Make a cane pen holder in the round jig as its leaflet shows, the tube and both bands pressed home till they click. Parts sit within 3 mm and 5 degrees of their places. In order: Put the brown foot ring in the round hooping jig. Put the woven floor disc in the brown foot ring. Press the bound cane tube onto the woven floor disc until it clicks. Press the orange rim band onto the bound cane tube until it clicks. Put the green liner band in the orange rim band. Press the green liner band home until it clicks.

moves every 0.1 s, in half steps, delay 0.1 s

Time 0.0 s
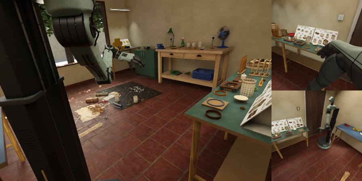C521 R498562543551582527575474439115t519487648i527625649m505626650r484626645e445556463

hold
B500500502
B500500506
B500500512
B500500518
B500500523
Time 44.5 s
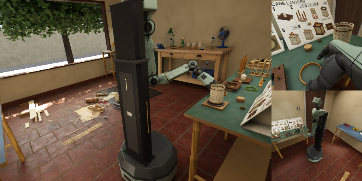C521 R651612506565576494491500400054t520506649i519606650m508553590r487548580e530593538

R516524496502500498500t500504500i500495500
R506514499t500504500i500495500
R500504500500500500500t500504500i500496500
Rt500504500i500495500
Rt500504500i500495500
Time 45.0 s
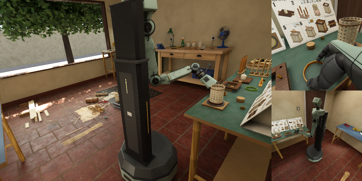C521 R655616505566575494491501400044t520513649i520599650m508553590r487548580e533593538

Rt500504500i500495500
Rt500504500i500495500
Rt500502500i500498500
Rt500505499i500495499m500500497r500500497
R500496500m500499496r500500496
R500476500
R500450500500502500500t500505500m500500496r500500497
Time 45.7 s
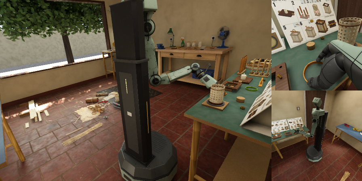C521 R655616505566575494491500400040t520515649i519595650m508552587r487548577e533593538

R498424500500504500500m500500496r500500497
R498406500500506500500m500500496r500501497
R493400491500508500500
R485406478500510500500m500501498r500501498
R471420459500512502500
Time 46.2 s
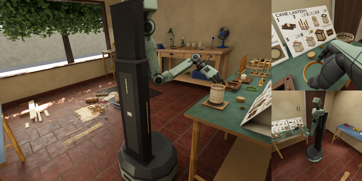C521 R654592504566575491485501401039t519515649i519595650m508552581r487549573e542591538

R457434442500512502500
R446454432500512500500
R441470424498512500500
R441478420498512500500
R441480420500512500500
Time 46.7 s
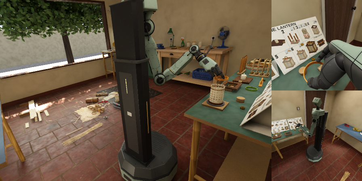C521 R640578486564575484475500403040t519515649i519595650m508553580r487550571e541592534

R441482420500512500500
R441490424498510500500
R455510443498508500500
R472526465498506500500
R488520485
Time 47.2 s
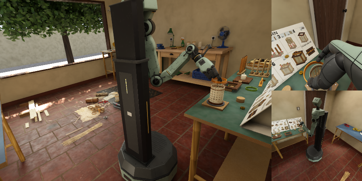C521 R625577467562575479467501406040t519515649i519595650m508553580r487550571e535593532

hold
hold
hold
R504506498503502508500
R506512495508502515500
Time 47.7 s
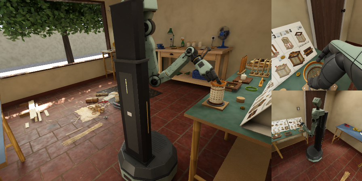C521 R624579466562576478466500406040t519515649i519595650m508553580r487550571e536592532

R504512498505502511500
R502510500
R498510500500500498500
R496510500498500496500
R496512500497500492500
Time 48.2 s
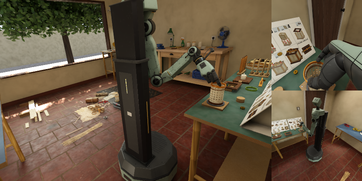C521 R625582465557580479465501406040t519515649i519595650m508553580r487550571e537592531

R498516502497500488500
R496516502
R498514502
R500518500
R500522500
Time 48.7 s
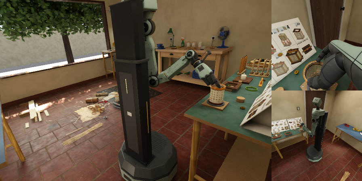C521 R624585465562575477465501406040t521515649i520595650m508553580r487550571e531593534

R502524500
R504524500
R504524502
R504522502
R504510500
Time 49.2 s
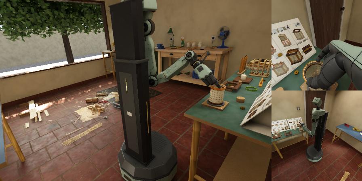C521 R624585465562575477465500406040t523515649i521595650m508553580r487550571e530593534

R504498500
R504496500502500502500
hold
hold
R500498500
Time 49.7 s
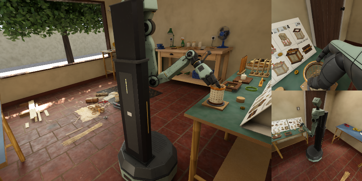C521 R625585465561576478465501406040t520515649i519595650m508553580r487550571e531593534

Rt500503500i500497500m500500502r500500502
R500498500t500498500i500502501m500499506r500499505
Rt500496500i500506500m500500507r500499507
R500498500t500495500i500506500m500500507r500499506
R500498500
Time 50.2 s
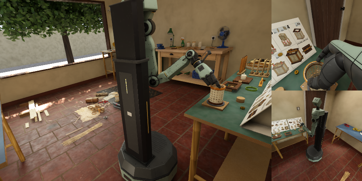C521 R624584465561576478465501406044t519513649i519599650m508552587r487549577e531593533

R500494500
R502488500
R508474503
R523466507500498500500
R554482516500496500500
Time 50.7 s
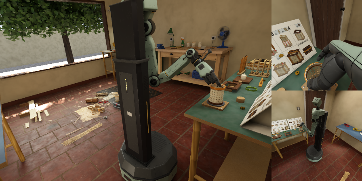C521 R625581466562576478465501406047t519511649i519601650m508553590r487548579e534593533

R583506525500496500500
R596518529500494500500
R596524529500492500500
R592526530500492500500
R592526530500492500500
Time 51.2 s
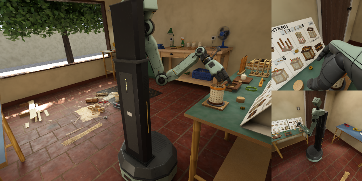C521 R650583473562576481470501405047t519511649i519601650m508553590r487548579e551589531

R594526528500492498500
R594526528500492498500
R592526532500490498500
R590528534500490498500
R587530540500490500500
